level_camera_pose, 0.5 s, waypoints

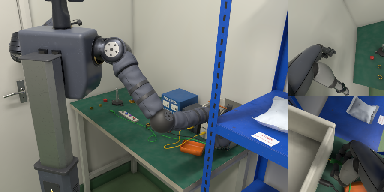R 378 755 1147, -1 81 59, 54 50 -68, 0, tips 18 37 106, 19 58 107, 6 45 63, -10 43 56, -22 42 51. L -425 382 1673, 0 100 0, -29 0 -96, 96, tips 15 12 123, 21 -106 124, 4 -106 125, -13 -107 122, -28 -104 102. Base. Camera 785, 0 39 92, 100 0 0
R595689537499581559554550432000t500500500i500500500m500500500r500500500l500500500 L394595668500600500471500404096t500500500i500500500m500500500r500500500l500500500 B500500500

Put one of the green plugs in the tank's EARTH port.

R598689540503584554538549422000t503520488i504480485r500499500l501500500 B500500499
